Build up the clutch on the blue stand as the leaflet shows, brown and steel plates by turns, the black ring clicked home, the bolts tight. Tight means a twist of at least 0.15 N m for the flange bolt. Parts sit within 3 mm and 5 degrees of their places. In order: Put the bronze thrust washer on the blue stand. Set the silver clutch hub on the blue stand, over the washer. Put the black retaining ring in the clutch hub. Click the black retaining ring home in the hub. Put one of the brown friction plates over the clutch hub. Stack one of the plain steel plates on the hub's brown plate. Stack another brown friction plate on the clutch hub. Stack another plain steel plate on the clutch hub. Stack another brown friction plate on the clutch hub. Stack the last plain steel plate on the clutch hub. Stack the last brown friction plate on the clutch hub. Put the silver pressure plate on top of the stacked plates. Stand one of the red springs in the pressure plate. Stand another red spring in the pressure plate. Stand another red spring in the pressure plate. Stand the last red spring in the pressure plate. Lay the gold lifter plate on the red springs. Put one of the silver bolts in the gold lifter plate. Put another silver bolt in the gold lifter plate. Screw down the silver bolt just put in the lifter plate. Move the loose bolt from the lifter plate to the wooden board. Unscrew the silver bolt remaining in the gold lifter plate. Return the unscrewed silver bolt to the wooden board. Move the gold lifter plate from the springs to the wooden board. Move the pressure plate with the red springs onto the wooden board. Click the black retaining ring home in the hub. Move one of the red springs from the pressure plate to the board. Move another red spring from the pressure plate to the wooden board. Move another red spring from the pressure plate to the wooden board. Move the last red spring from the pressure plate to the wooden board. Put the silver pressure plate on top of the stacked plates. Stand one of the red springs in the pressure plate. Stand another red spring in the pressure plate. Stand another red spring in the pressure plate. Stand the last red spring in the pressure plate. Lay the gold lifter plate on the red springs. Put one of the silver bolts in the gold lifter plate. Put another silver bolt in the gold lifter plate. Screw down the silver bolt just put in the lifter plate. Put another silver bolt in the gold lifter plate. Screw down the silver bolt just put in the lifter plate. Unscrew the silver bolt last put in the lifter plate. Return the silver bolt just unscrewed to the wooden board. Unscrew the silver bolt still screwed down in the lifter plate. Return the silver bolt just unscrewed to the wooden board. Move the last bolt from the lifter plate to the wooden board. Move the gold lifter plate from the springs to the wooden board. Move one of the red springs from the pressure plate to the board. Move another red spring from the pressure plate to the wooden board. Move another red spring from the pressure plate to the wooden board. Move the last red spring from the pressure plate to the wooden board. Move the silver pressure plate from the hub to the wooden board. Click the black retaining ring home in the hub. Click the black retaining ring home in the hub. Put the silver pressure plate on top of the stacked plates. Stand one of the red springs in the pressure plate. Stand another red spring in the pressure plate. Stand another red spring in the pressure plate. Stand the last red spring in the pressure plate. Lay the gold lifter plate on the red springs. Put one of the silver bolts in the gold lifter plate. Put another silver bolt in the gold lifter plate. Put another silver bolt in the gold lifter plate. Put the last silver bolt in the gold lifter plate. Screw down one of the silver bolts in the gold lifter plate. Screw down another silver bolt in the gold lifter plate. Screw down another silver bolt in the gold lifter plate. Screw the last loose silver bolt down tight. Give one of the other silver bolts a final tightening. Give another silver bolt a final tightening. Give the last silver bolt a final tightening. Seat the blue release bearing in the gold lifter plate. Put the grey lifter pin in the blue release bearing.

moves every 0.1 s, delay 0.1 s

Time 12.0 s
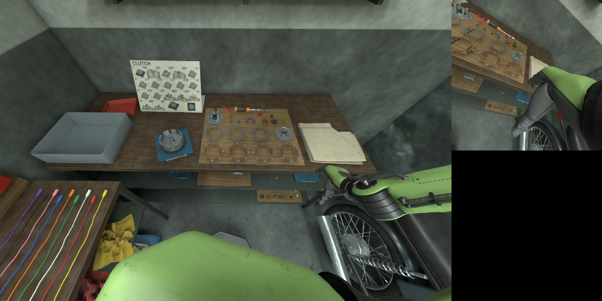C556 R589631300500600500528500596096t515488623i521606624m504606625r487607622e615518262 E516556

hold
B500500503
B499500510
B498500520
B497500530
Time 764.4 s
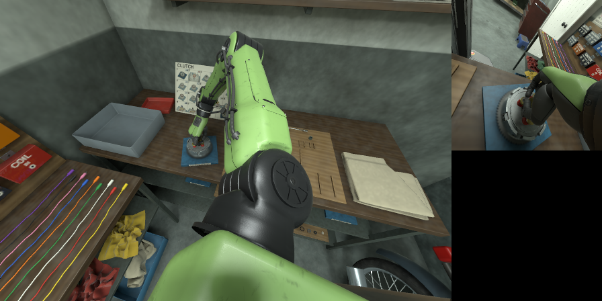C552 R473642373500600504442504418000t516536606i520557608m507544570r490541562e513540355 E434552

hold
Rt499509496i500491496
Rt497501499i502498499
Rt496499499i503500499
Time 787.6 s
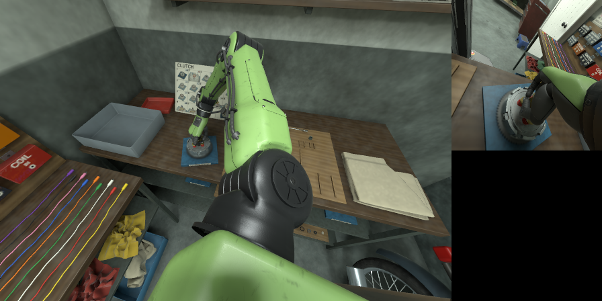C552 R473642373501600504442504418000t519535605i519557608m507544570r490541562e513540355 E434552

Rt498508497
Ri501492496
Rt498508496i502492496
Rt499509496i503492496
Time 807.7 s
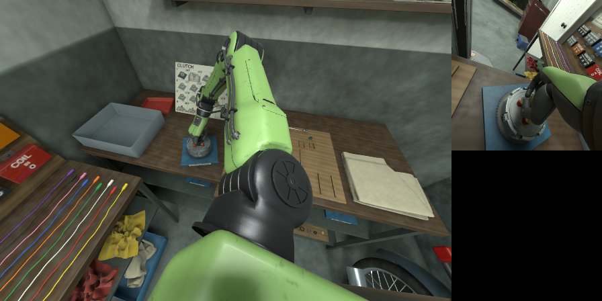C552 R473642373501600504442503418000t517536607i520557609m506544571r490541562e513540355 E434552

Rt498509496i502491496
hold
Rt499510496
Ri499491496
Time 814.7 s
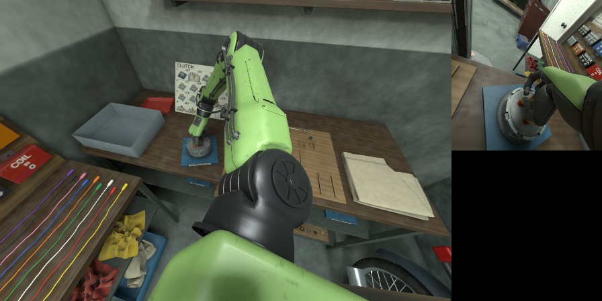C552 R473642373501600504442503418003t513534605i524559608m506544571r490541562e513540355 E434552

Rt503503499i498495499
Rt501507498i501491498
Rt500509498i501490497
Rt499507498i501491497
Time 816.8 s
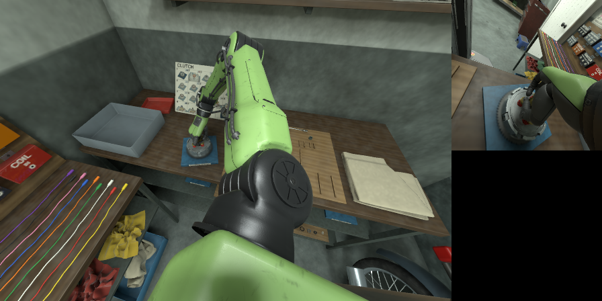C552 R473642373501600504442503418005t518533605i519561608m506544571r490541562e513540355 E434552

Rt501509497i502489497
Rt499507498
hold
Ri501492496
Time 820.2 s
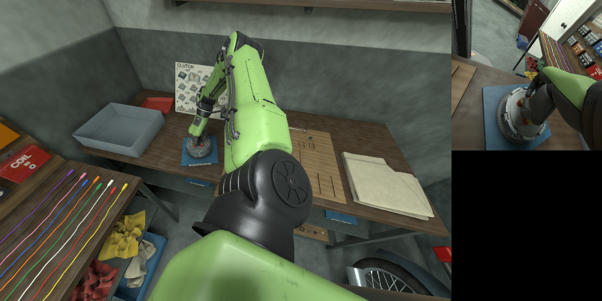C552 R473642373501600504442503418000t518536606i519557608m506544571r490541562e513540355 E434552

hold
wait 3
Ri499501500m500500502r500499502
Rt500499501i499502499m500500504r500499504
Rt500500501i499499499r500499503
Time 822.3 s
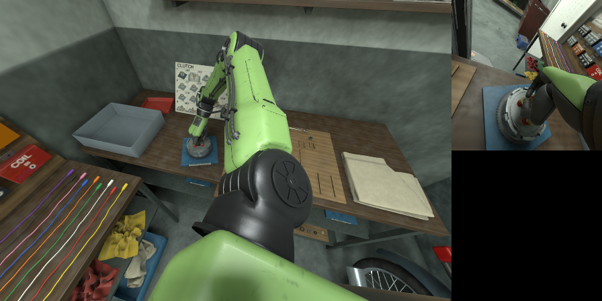C552 R473642373501600504442503418000t518535606i518556608m506544568r490540560e513540355 E434552

hold
Rm500500497r500501498
hold
hold
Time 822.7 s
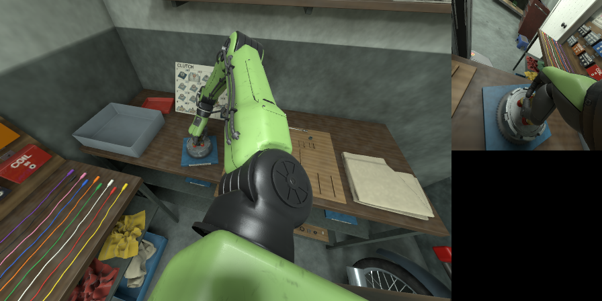C552 R473642373501600504442503418000t518535606i518556608m506544565r490541557e513540355 E434552

Rm500501499r500502499
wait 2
Rt501506497i501495497m500500501r500499501
Rt500500499i500502499m500499502r500499502
Rt500497500i500505500m500499503r500499503
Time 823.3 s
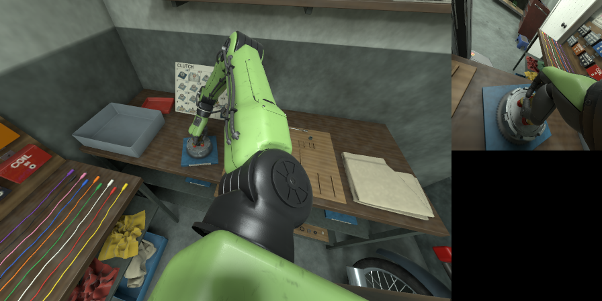C552 R473642373501600504442503418000t518536606i518557608m506545563r490543556e513540355 E434552

hold
Rt501497501m500500503r500499502
Rt501499500r500499502
Rm500500502
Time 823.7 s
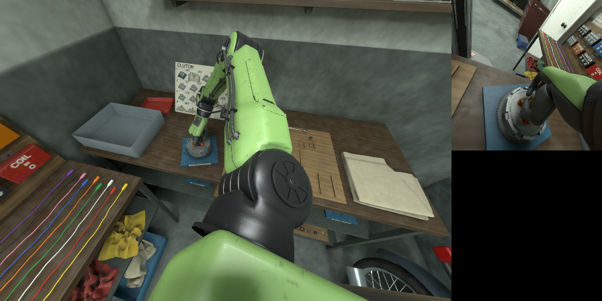C552 R473642373501600504442503418005t518533606i518561608m506544567r490542559e513540355 E434552

Rt501502499i500497499
Rt500505498i500493498m500500501r500500501
Rt500509497i501489497m500500501
Rt499509498i502490497r500500501
Rt498507498m500500501
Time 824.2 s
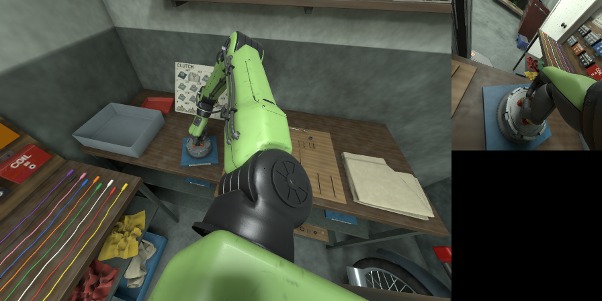C552 R473642373501600504442503418000t519536605i518557608m506544568r490541561e513540355 E434552

Rt498508497
Rt498508496
Rt498509496
Ri502491496r500500501
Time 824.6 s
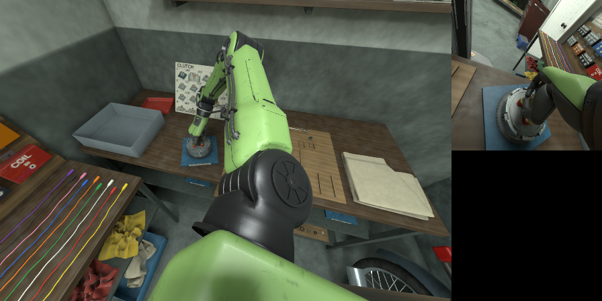C552 R473642373501600504442503418000t517536607i519557609m506544569r490541561e513540355 E434552

Rt498510496m500500501
Ri502491496
Rt499510496i500491496
Rt497502499i502498499
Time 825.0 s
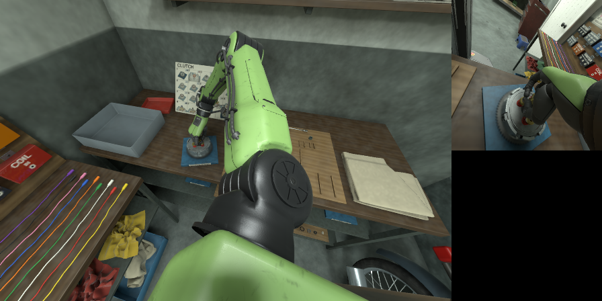C552 R473642373501600504442503418000t513537607i523556609m506544570r490541562e513540355 E434552

Rt496500499i503500500
Rt495498499i503503500
Rt497497500
Rt503496500i498505500
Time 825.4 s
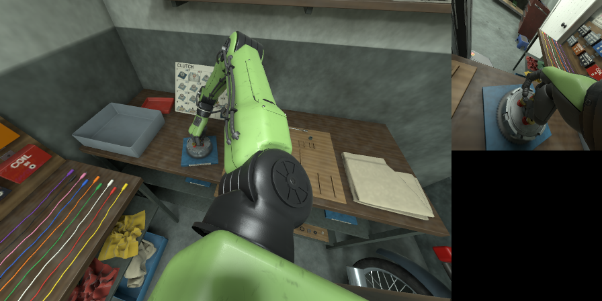C552 R473642373501600504442503418000t509538606i527555609m506544570r490541562e513540355 E434552

Rt508496500i493505500
Rt511497500i491504500
Rt508499499i493500499
Rt504503499i497495499
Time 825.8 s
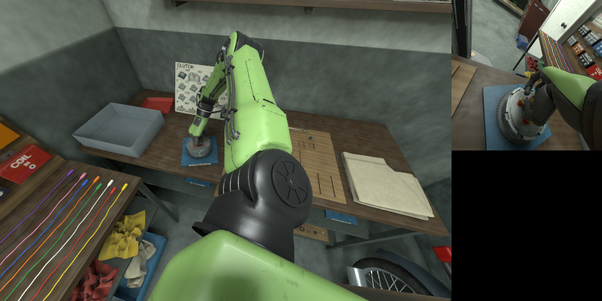C552 R473642373501600504442503418004t515533606i522561609m506544570r490541562e513540355 E434552

Rt501508497i500491497
Rt500510497i501490497
Rt499507498i502491497
hold
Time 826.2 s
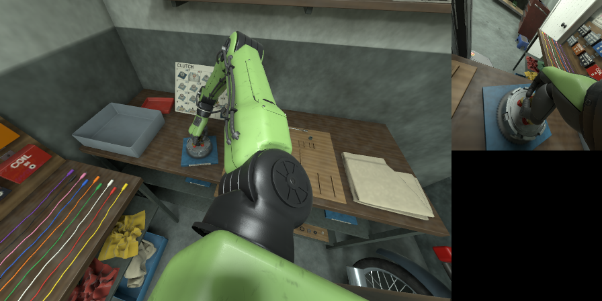C552 R473642373501600504442503418000t519536606i518557608m506544570r490541562e513540355 E434552

Rt499508497
Rt498508496
hold
hold
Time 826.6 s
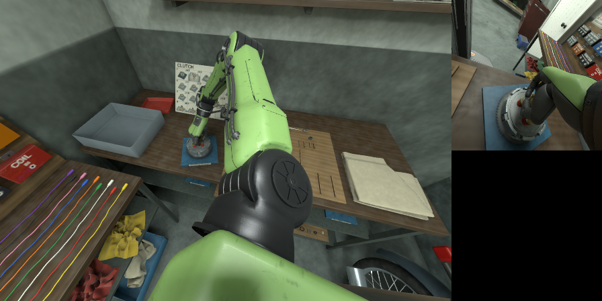C552 R473642373501600504442503418000t518536607i520557609m506544570r490541562e513540355 E434552

Rt499509496
hold
Ri501491496
Rt498499499i502500499
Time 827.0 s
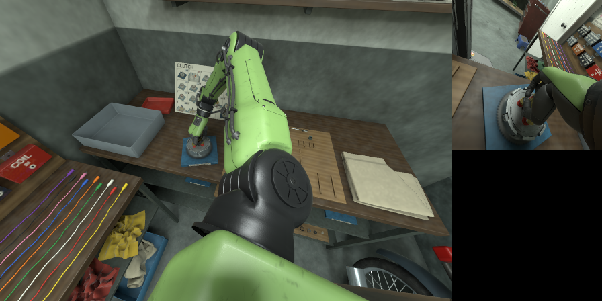C552 R473642373501600503442503418000t515536607i520557609m506544570r490541562e513540355 E434552

Rt498498499i503504500
Rt499497499
Rt501497500i500504500
Rt503498500i497502500
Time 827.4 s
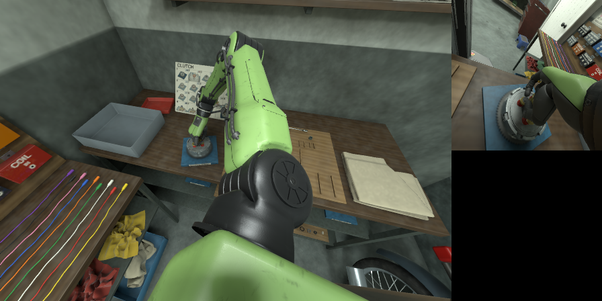C552 R473642373501600504442503418002t513535606i522559609m506544570r490541562e513540355 E434552

Rt505499500i495501500
Rt505500500
Rt503502499i499497499
Rt501506499i501492498
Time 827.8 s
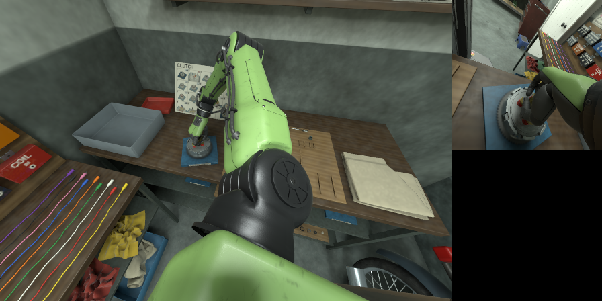C552 R473642373501600504442503418004t518533606i518561609m506544570r490541562e513540355 E434552

Rt500509498i502489497
Rt498508498i501491497
hold
hold
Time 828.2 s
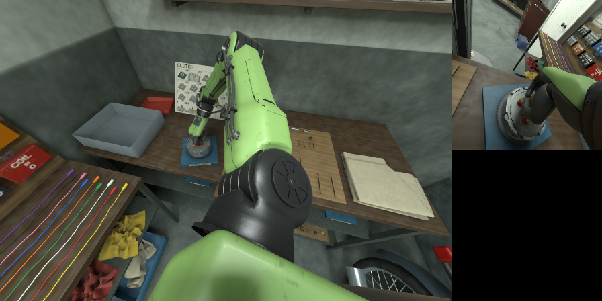C552 R473642373501600504442503418000t519536606i519557609m506544570r490541562e513540355 E434552

Rt499507496
Ri502492496
hold
hold
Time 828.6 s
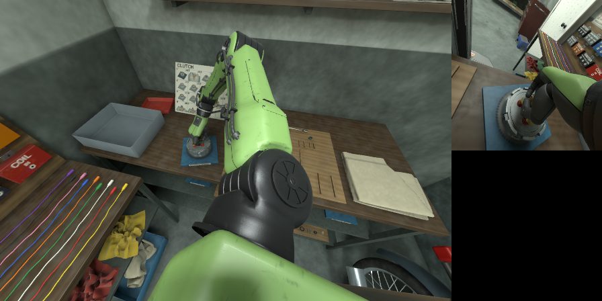C552 R473642373501600504442503418000t518536607i518557609m506544570r490541562e513540355 E434552

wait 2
Rt499499500i500500499
Rt499498499i501503499
Rt499497500i501505500
Rt500497500
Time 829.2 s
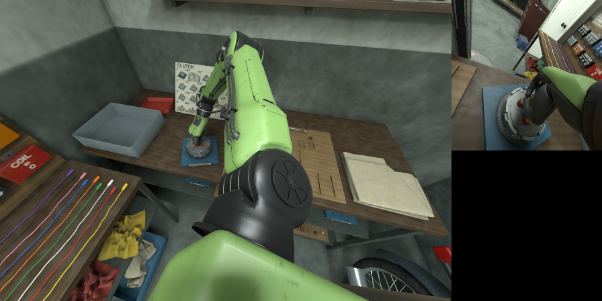C552 R473642373501600504442503418000t517536606i520557608m506544570r490541562e513540355 E434552

Rt501498500i499502500
Rt502499500i497501500
Rt503499500
Rt502501500i499498500
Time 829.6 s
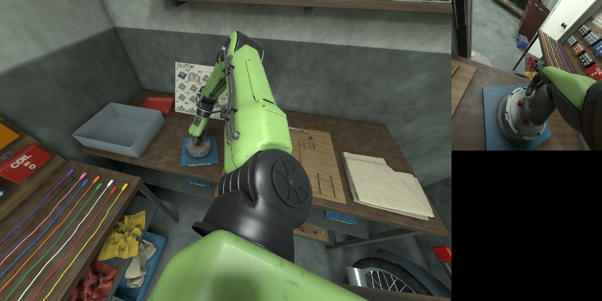C552 R473642373501600504442503418004t518533606i519561608m506544570r490541562e513540355 E434552

Rt501504499i501494499
Rt500509497i502490497
Rt500509497i502490497
Rt498507498
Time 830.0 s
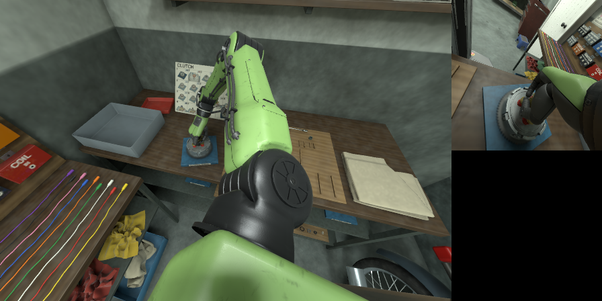C552 R473642373501600504442503418000t519536605i519557608m506544570r490541562e513540355 E434552

hold
hold
Rt499507496
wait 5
Rt501504497i500495497
Rt500499499i499501499
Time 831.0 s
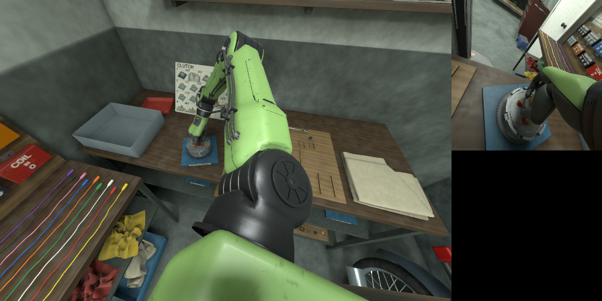C552 R473642373501600504442503418000t518537607i519557609m506544570r490541562e513540355 E434552

Rt500496499i499505499
Ri500505500
hold
hold
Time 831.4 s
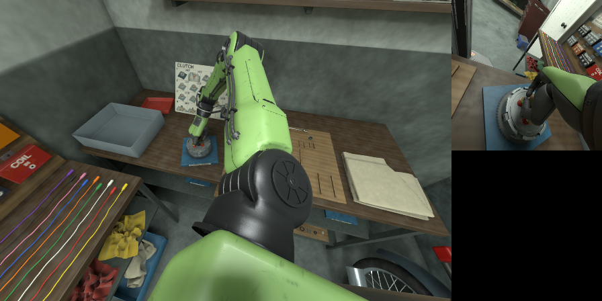C552 R473642373501600504442503418003t518534606i518560608m506544570r490541562e513540355 E434552

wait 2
Rm500500502r500499502
Rt500499501i499501500m500500504r500499504
hold
R499497500499499498500t500496501i499503500
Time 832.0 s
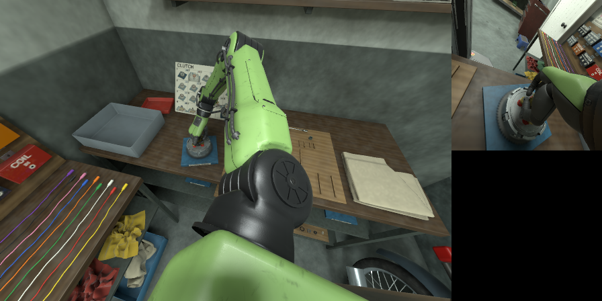C552 R473642373501600504442503418005t518532606i518562608m506544573r490540565e513540355 E434552

R499491500496498496500
R499487500495497495500i500502499
R499487500495497494500
R499489499495498495500
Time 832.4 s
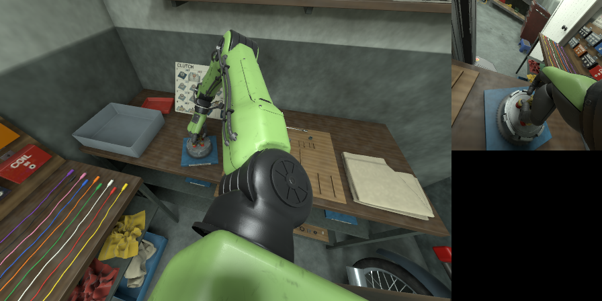C552 R473638373506600498445502416010t518529607i518565608m506544574r490540566e510539355 E434552

R499492499497499496500
R500495500498499498500
R500498500
hold
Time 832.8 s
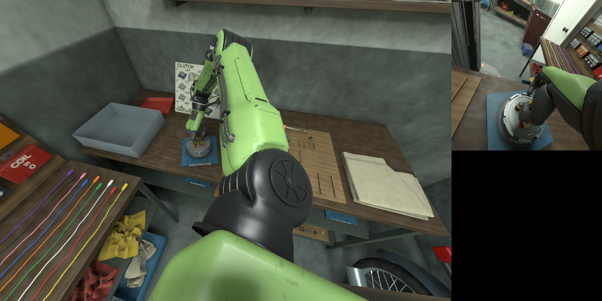C552 R473635373511599495447501415011t518529607i518565607m506544574r490540566e506539354 E434552

hold
R499500499500501500500
hold
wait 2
R500502500e500503500
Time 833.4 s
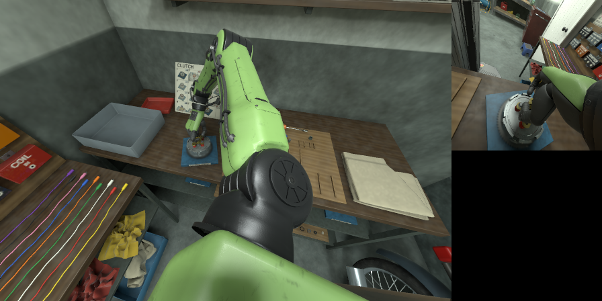C552 R473635372511599494446501416011t518529607i518565607m506544574r490540566e506539354 E434552

R499509500e500509500
R499516500e500516500
R500518500e500519500
R500515501e500516500
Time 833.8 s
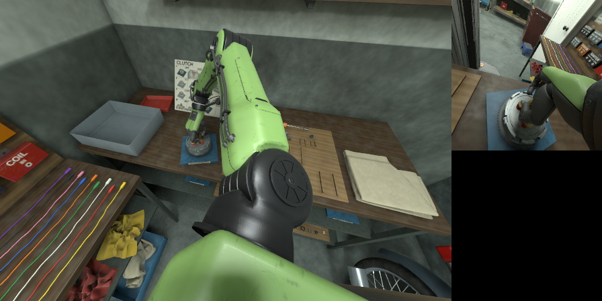C552 R473635372511599494446501416011t518529607i518565607m506544574r490540566e506538354 E434552

R500508500e500509500
hold
hold
R500500499
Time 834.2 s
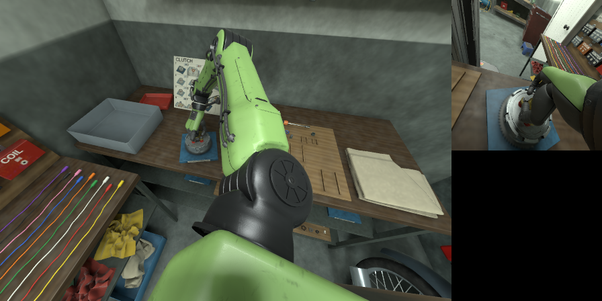C552 R473635372511599494446501416011t518529607i518565607m506544574r490540566e506539354 E434552

hold
Rt500503500i500498501
Rt500505500i500495501
hold
Rt500503500i501494500
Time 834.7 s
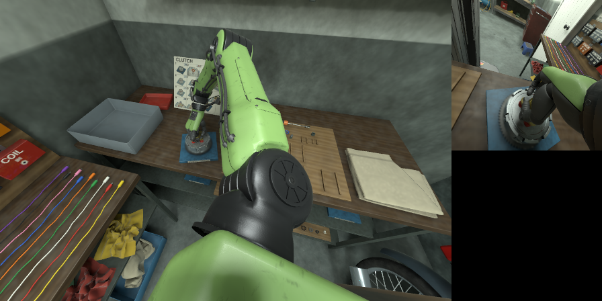C552 R473635372511599494446501416006t518532607i518562608m506544574r490540566e506539354 E434552

Rt500497499i501494499
Rt500497499i501494499
Ri501495500
Rt499500500i500499499
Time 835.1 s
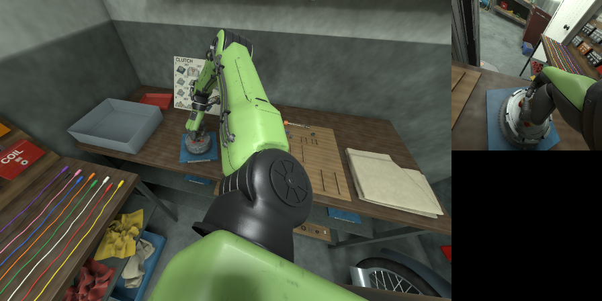C552 R473635372511599494446501416004t518530606i519556608m506544574r490540566e507539354 E434552

Rt500503499i500498498m500500499r500500498
Rt500505499i500497497m500500497r500500497
Rr500500497
Rt501504499i501495498m500500497r500500497
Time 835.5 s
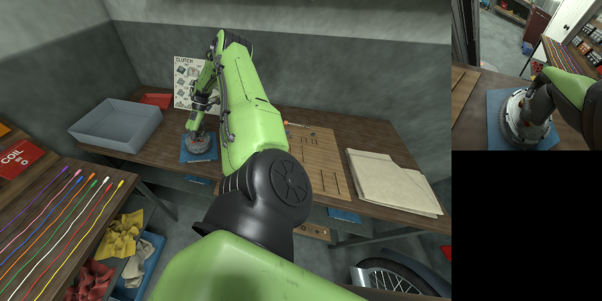C552 R473635372511599494446501416002t517533606i519556608m506544572r490540564e506539354 E434552

Ri501494497m500500497r500500497
Rm500500497
Rm500500497r500500497
hold
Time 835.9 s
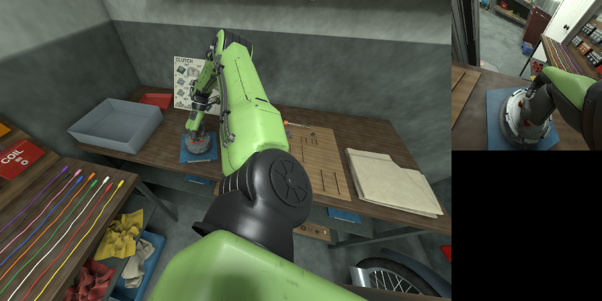C552 R473635372511599495446501416001t518534606i518556608m507544569r490540561e506539354 E434552

Rm500500497r500501497
hold
hold
R500499500m500500497r500501498
R500498500
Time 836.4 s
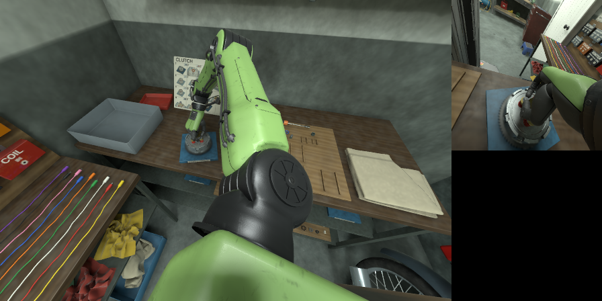C552 R473635372511599495446501416001t518534606i518556608m507544565r490541557e506539354 E434552

hold
Re500497500
Rt499503499i501494498m500501500r500501500
R500499499i501494497
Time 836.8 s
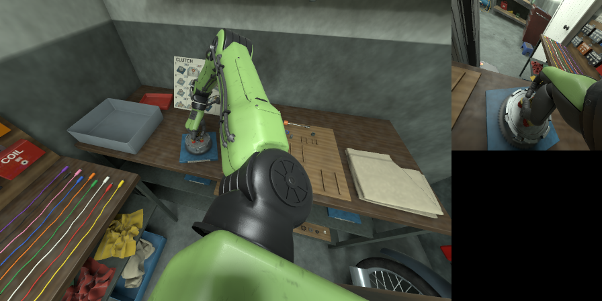C552 R473635372511599494446501416000t518534606i519555608m507544563r490542556e506539354 E434552

hold
hold
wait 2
R501499500
R501498500
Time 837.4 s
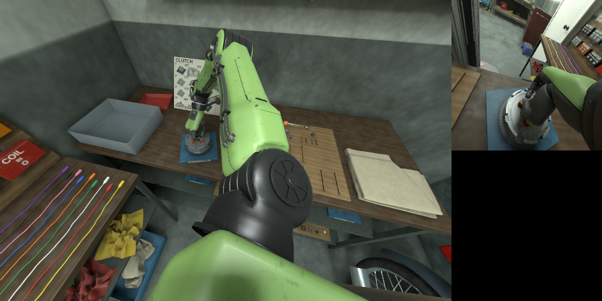C552 R473635372511599494446501416000t518534606i519554608m507545563r490543556e506539354 E434552

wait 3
Rt500502498i501496498
Rt500501500i500499500
Rt500499500i500501500
Rt500497501i500503500
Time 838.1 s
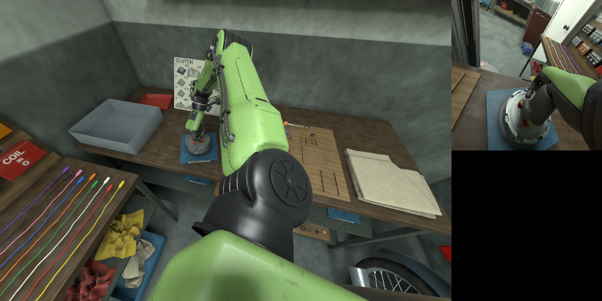C552 R473635372511599494446501416000t517534607i519554608m507545563r490543556e507539354 E434552

Rt500495500i499504499
Rt500493501i499509500m500499502r500499502
Rt500497500i499508500m500499506r500499505
Rr500497507
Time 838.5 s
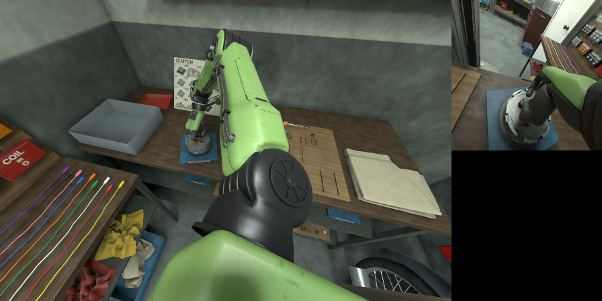C552 R473635372511599494446501416009t517528607i518561608m507544564r490542557e506539354 E434552

Rm500500506r500498506
Rt500501499m500500506r500499505
hold
Rr500500502
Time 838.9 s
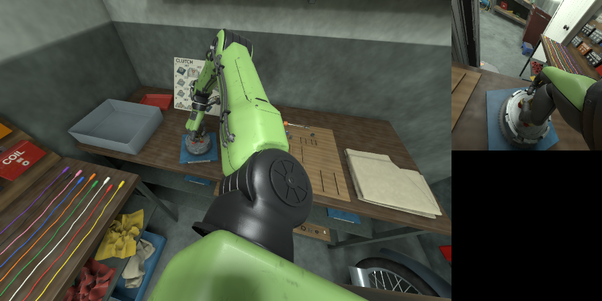C552 R473635372511599494446501416010t517529607i518565608m507544572r490540564e506539354 E434552

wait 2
R499501500
R499502500501501500500
R500502499
R500502499
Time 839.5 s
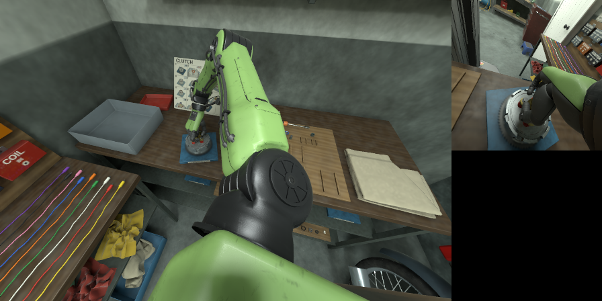C552 R473636372511599495446502416010t517529606i518565608m507544574r490540566e506539354 E434552

R500502500501501500500
R499502500
hold
hold
